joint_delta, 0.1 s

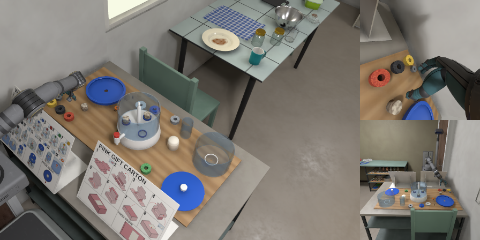R joints 12 64 34 63 11 52 -110, 586 171 127, 23 5 -97, -21 98 0, 61, tips 12 3 105, 20 76 105, 6 76 105. Torso joints 580. Base. Camera -43 -874 1317, 57 34 -75, 62 -78 11

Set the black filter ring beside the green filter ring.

R482579534468458546335501t500499500i500500500m500500500
